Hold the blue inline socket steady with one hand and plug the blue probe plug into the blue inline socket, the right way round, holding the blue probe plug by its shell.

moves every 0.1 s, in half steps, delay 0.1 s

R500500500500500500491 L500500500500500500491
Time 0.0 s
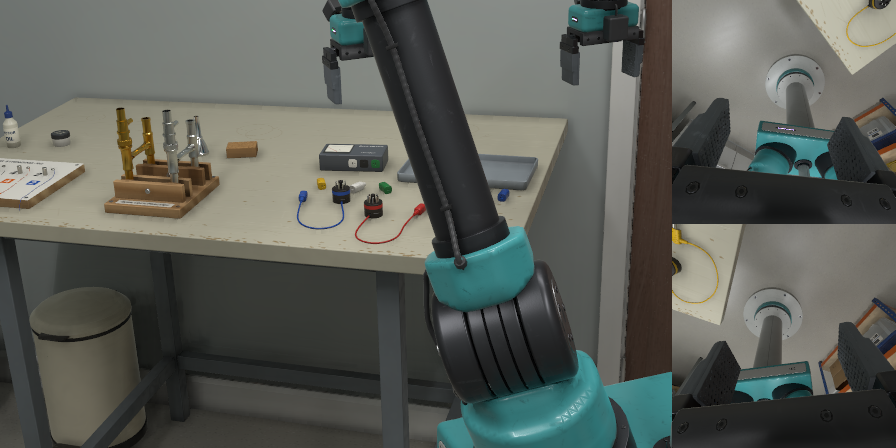C523 R598614656499600500596501529094 L507603612500600500596500529094

R495506504500502500500 L496508512
R489516512500504500489 L489520529500502500484
R480528522500506500500 L481536551500504500500
R474536528500512500491 L473546568500506500492
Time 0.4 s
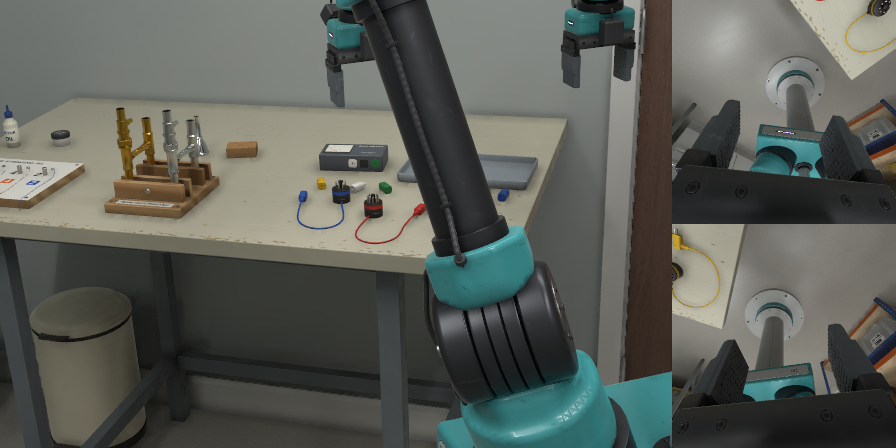C523 R596617658499600500596501526077 L505607619500600500596500527077

R469542532500516500500 L469552582500508500500
R467544534500516500491 L466554586500510500491
R465540535500518500500 L466554586500512500500
R465540535500520500491 L466552587501512502491
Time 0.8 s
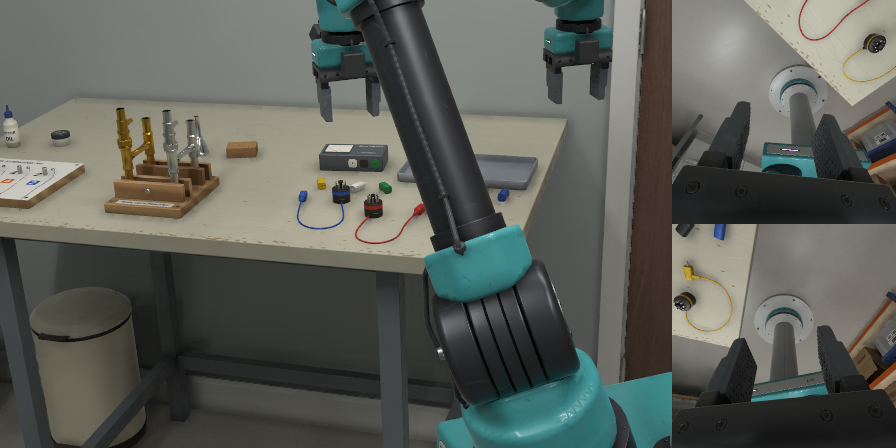C523 R589626665500600499599500514059 L498618637501600500598500520060

R465540535502520499500 L466552587501512502500
R469540532502520499492 L468552585502512499491
R467540534501522502500 L466554587502512499500
R467540534501524502491 L468552587500512500491
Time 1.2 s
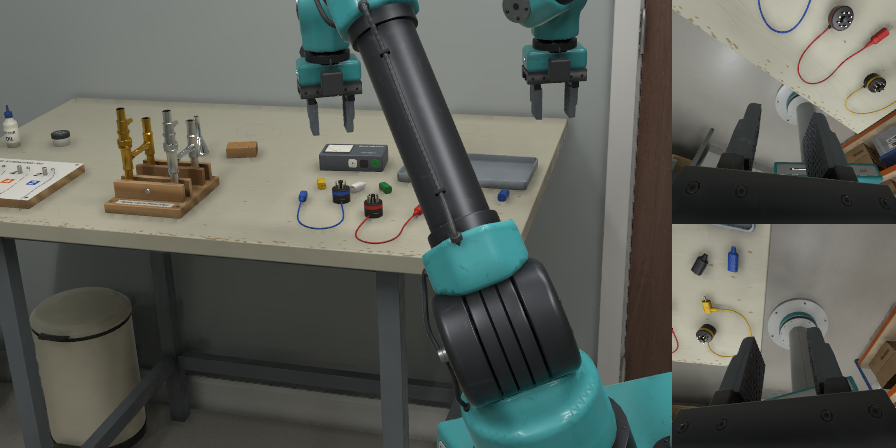C523 R581635673500600500600500498043 L491630656500600500599500511042

R467540534500524500500 L468552585501514502500
R467542532500524500491 L468556585503514501491
R469546532502524499500 L469558582502514499500
R469550532502526499500 L468560580500514500500
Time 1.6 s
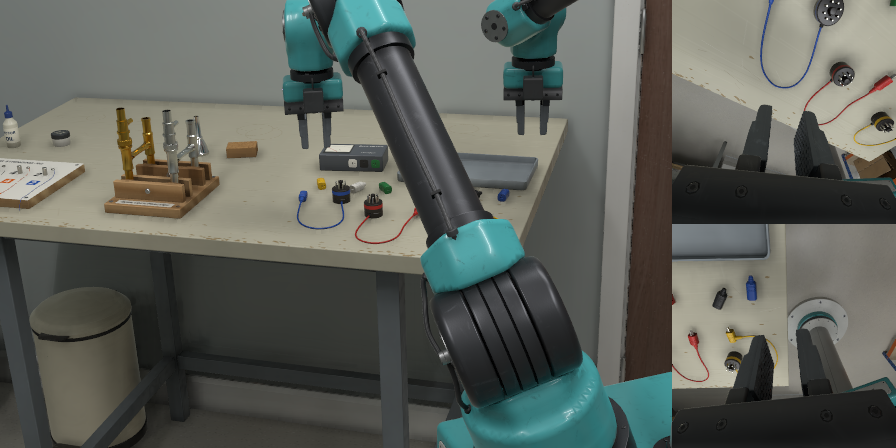C523 R574644680500600500598500479025 L484642674500600500600500501025

R472554529500526500500 L471564575501514502500
R475560525500524500500 L474570568501514502500
R481556519500518500500 L483562548500510500500
R489546512501510502500 L490550527502506499500
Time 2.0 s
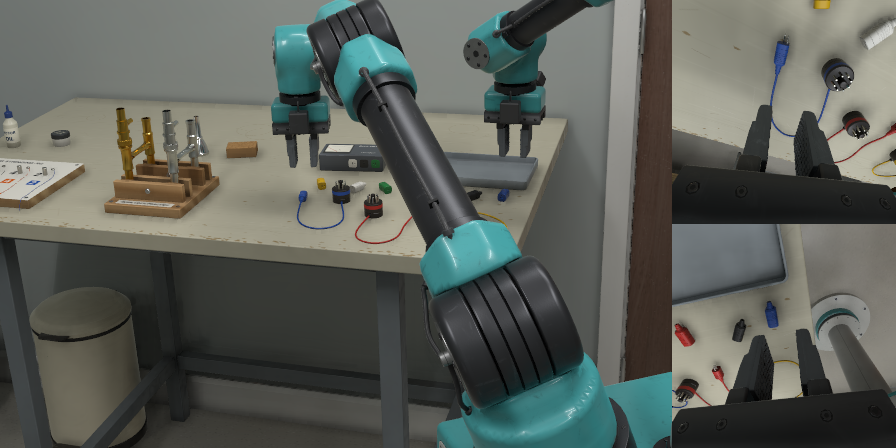C523 R569656686500600499593499463025 L478656688500600499600500491025

R497526503503506501500 L496528512
R500510500
R500502500500500500500 L500502500
hold
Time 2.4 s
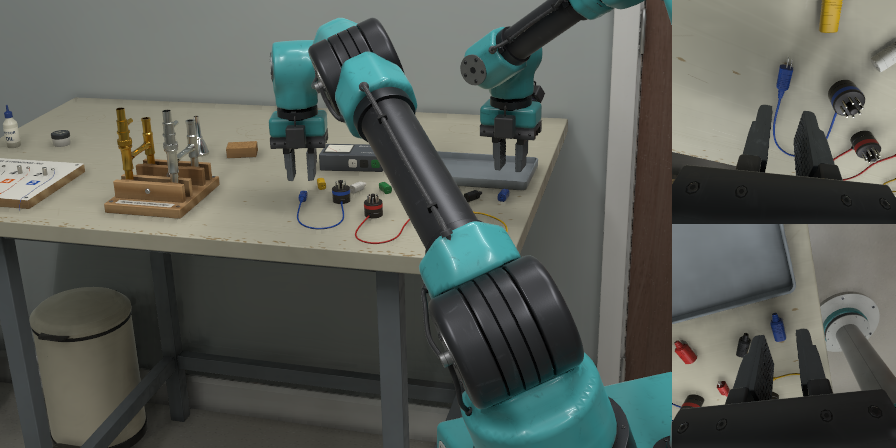C523 R568660686500600500592500460025 L478660690500600500600500490025

hold
R498506501 L499508503
R495520504 L498520507500502500500
R494534506 L497532510
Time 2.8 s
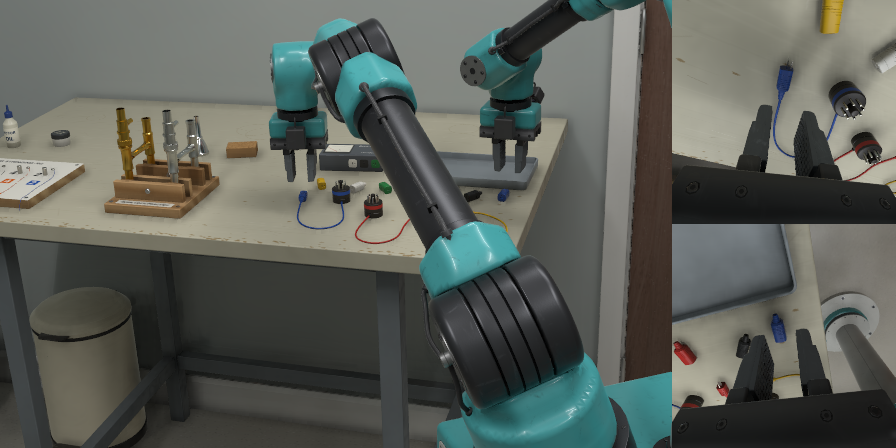C523 R568662687500600500592500460025 L477662690500600500599500490025

R494544506 L496540512
R493542504 L495540510
R496536501 L497536505
R498526501 L498526501
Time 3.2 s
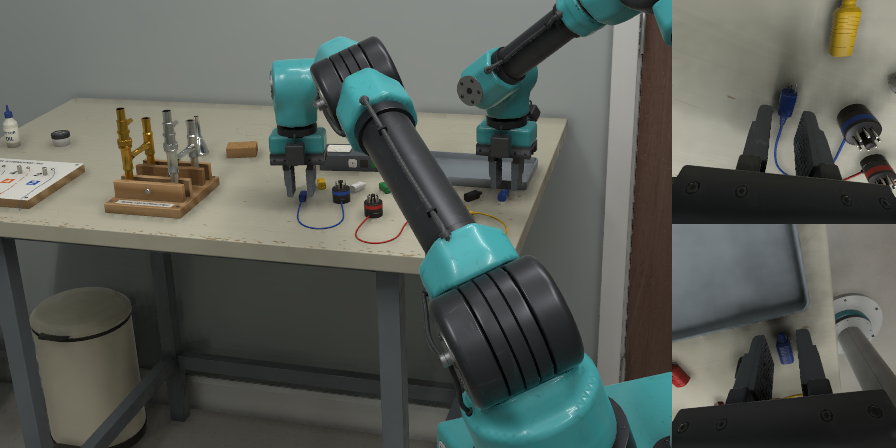C523 R567670688500600500592500460025 L477669692500600500599500489025

R500520500 L500520500
R500510500 L500510500
R500504500
hold
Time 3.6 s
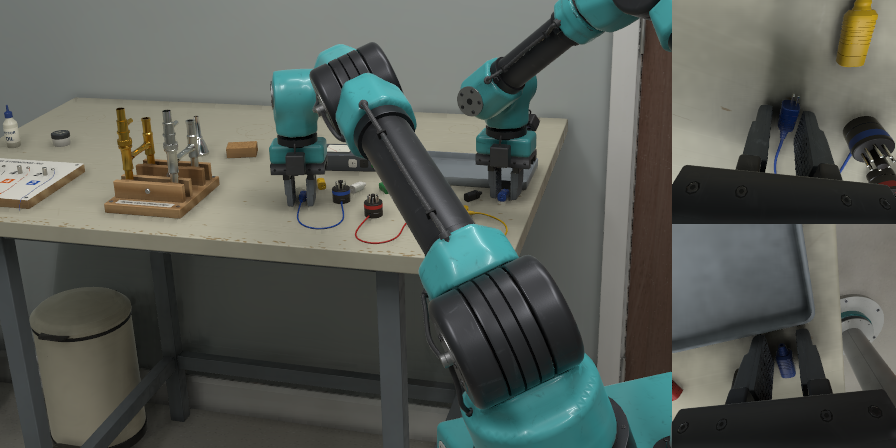C523 R567673688500600500592500460025 L477673692500600500599500489025

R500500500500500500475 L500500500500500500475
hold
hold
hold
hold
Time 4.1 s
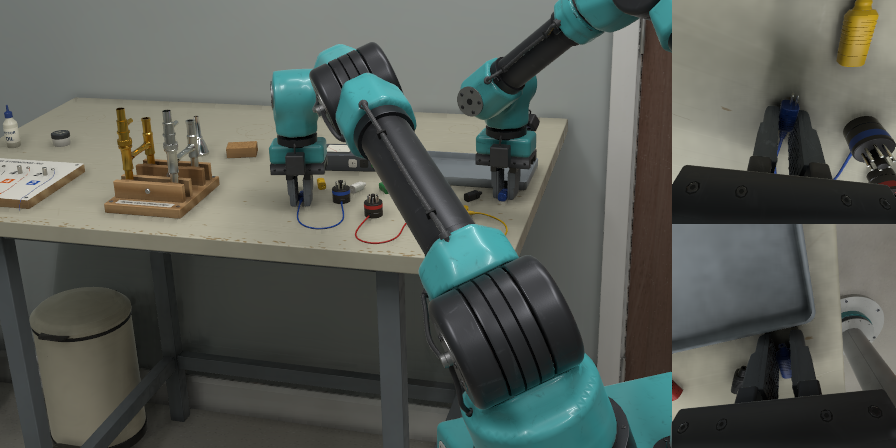C523 R567673688500600500592500460014 L476673692500600500599500489013

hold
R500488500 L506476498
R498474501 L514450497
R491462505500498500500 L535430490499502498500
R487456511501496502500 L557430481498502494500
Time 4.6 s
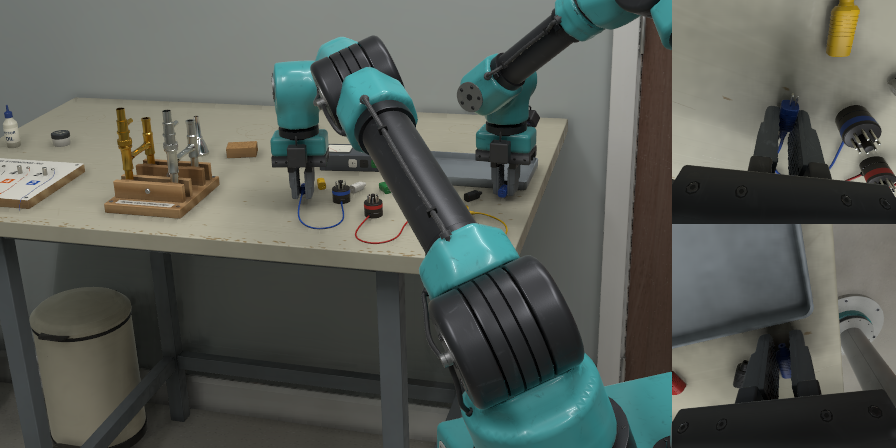C523 R566670688500600500592500460014 L479666692500600500599500489013

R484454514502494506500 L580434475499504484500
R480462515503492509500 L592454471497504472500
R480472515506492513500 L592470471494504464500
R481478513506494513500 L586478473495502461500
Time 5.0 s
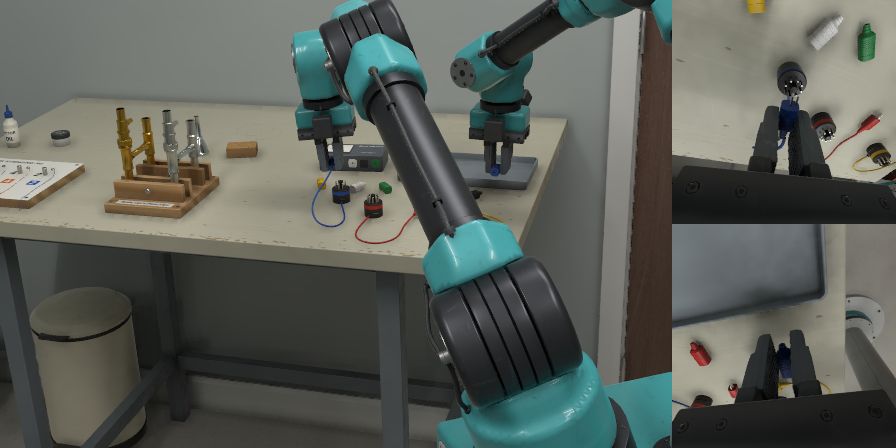C523 R562661691495600502594506465015 L496653686515599499598485487013

R481482513505494515500 L585486476495502460500
R482484510505492515500 L579492477495504461500
R485486511504494513500 L575498479493504462500
R484488510504494513500 L573498479493502460500
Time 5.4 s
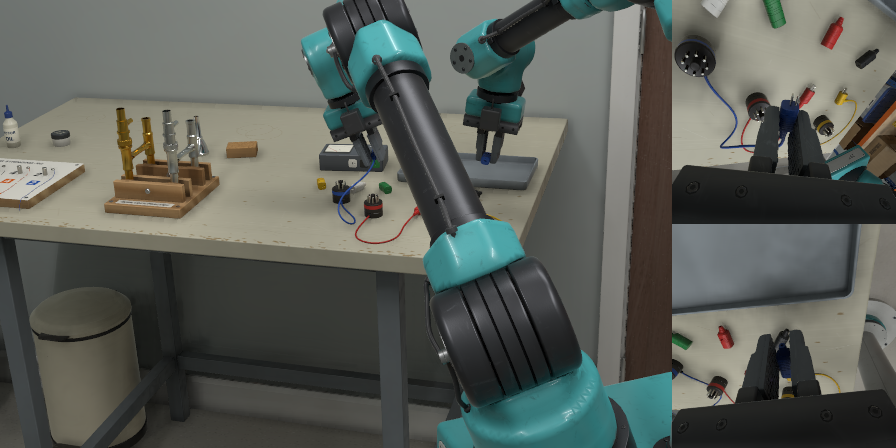C523 R558657693484599506594517471014 L514651681542591495590458485013

R484490508504494513500 L570500483495502460500
R484490508504494513500 L568502483495502461500
R485492507505494515500 L566504484493502462500
R487496504503494516500 L567506486493502460500
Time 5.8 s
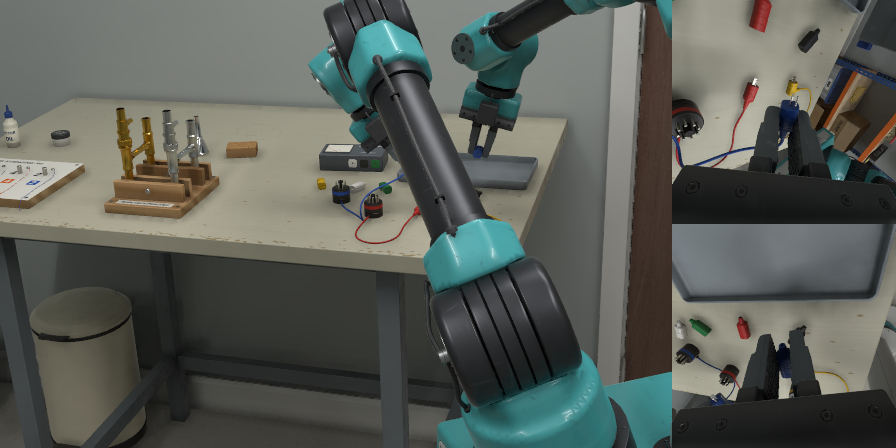C523 R555655695474596508593527475014 L530650677565575490574434486013

R484496501503494514500 L563508487495502460500
R485498499504494513500 L558510491493502462500
R487498498504494511500 L549510496495502466500
R490500497501496510500 L538510500495502472500
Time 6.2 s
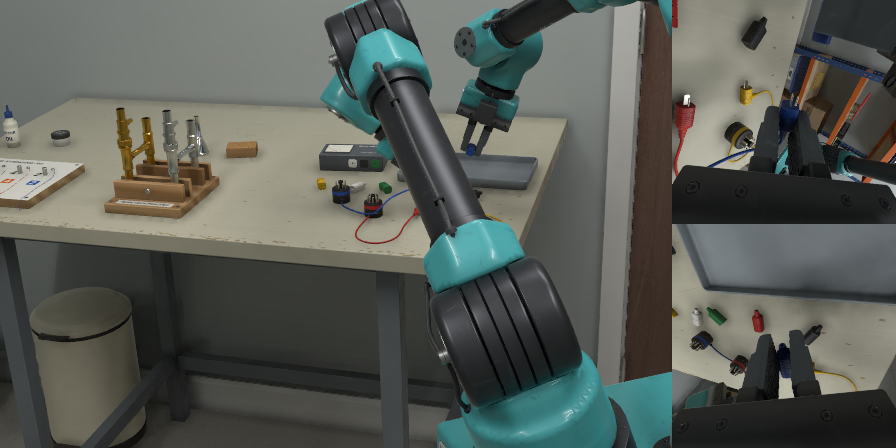C523 R552654696464593510591538481014 L543652674583554486553416489013

R491502492501496508500 L522508503497502480500
R495504491 L513506506497502486500
L506502504
R499500498
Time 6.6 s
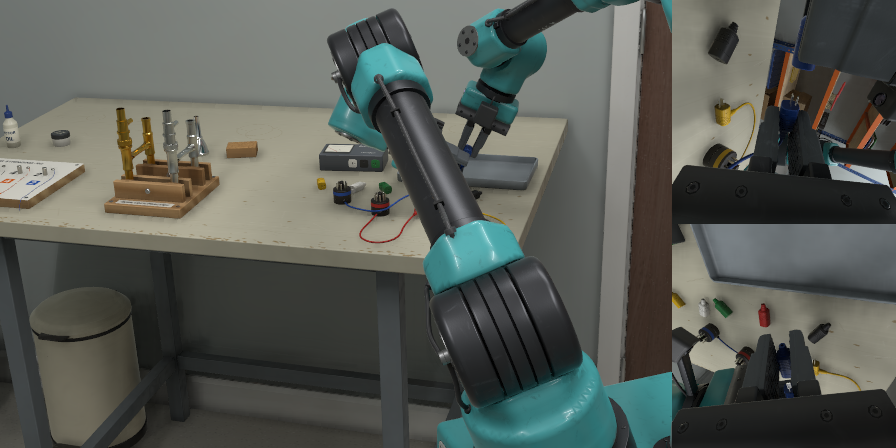C523 R550654694459591510589542483014 L548653675589542483541409490013

hold
hold
L502500506
L503500509
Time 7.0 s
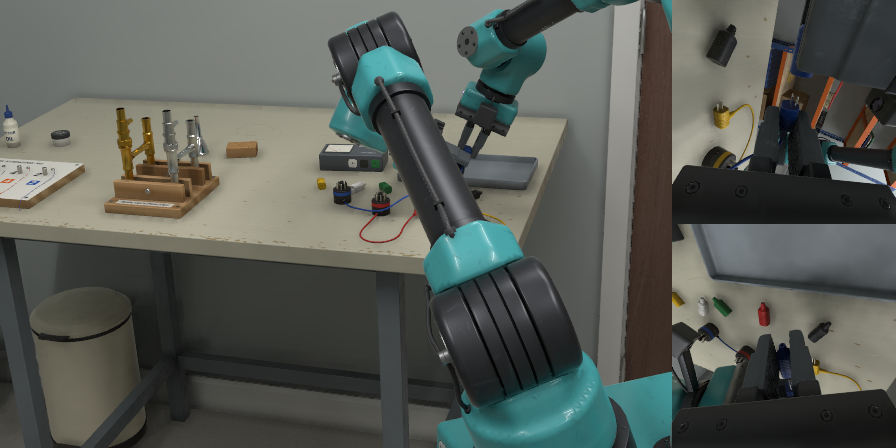C523 R550654694459591509589542483014 L548653675589542483541409490013

L505498509499500498500
R500500500501500502500 L505498509
L503500509
L503500509
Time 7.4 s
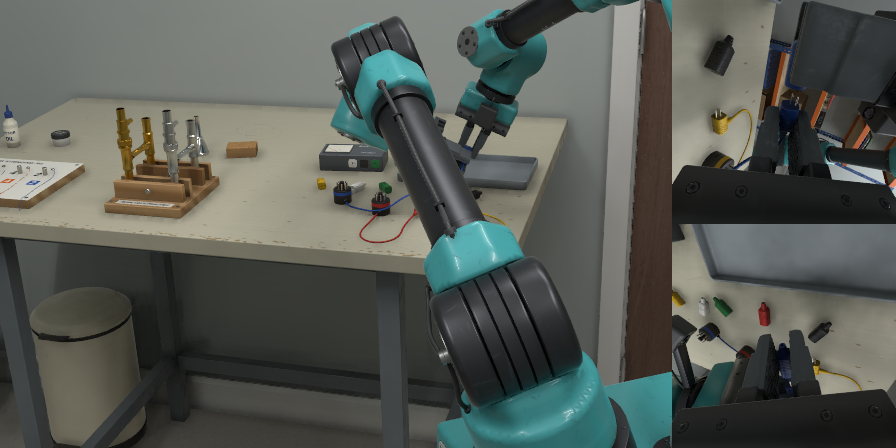C523 R550654694459591510589543483014 L549653677590541483540409490013

L503500509
L503500508
L500500506
L500500506
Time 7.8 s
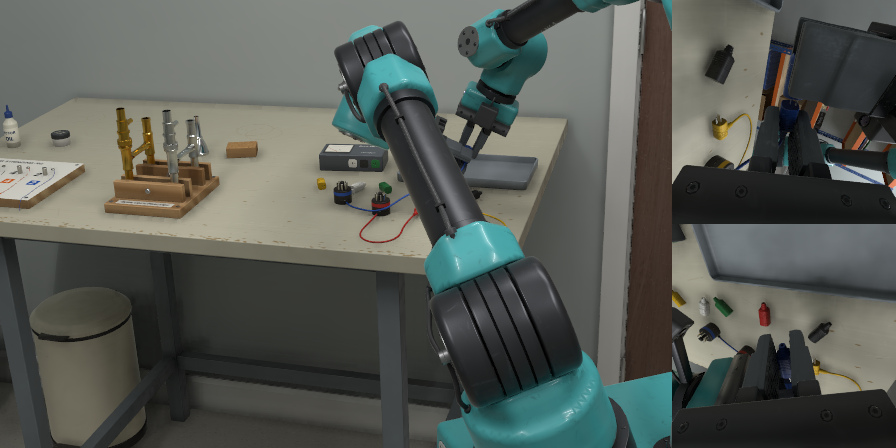C523 R550654694459590510589543483014 L549653679590541483540409490013

L501500508
hold
L501500504
hold
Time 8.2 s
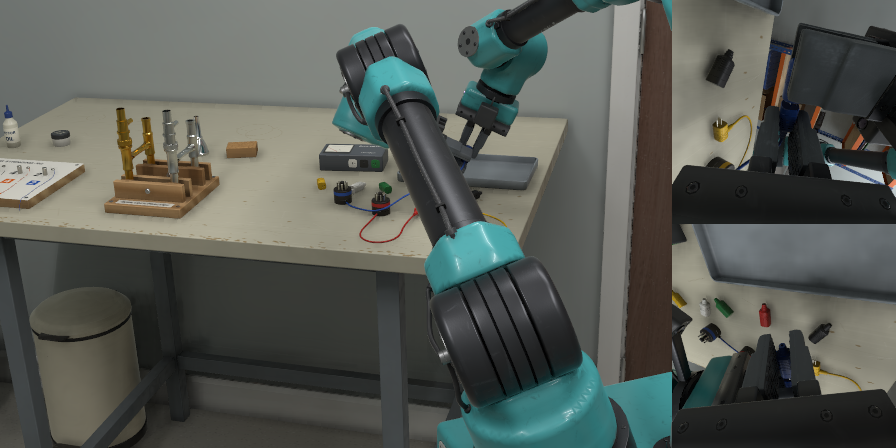C523 R550654695459590510589543483014 L549653680590541483540409490013

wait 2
L501500508
L502500512
L503500514
L503500514
